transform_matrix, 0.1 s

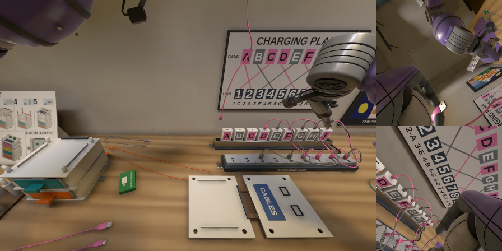R 530 -384 252, -8 -60 -80, 96 -26 10, 13, tips 15 27 124, 16 67 126, 6 43 74, -10 40 66. L 542 -98 529, 78 -62 -5, 62 78 0, 4, tips 17 -33 106, 18 -60 108, 6 -45 63, -10 -43 56. Base. Head 0 33. Camera 200 0 441, 84 0 -54, 0 -100 0
right matrix: 0.272 0.959 -0.081 0.530 0.755 -0.265 -0.600 -0.384 -0.597 0.102 -0.796 0.252; gripper: 0.013; thumb: 0.015 0.027 0.124; index: 0.016 0.067 0.126; middle: 0.006 0.043 0.074; ring: -0.010 0.040 0.066
left matrix: -0.039 0.620 0.784 0.542 0.033 0.785 -0.619 -0.098 -0.999 0.002 -0.052 0.529; gripper: 0.004; thumb: 0.017 -0.033 0.106; index: 0.018 -0.060 0.108; middle: 0.006 -0.045 0.063; ring: -0.010 -0.043 0.056
base: 0.000 0.000 0.000
head: -0.001 0.571

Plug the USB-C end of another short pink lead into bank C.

right gripper: 0.014; thumb: 0.015 0.027 0.125
left gripper: 0.000; thumb: 0.018 -0.038 0.104; index: 0.019 -0.056 0.106
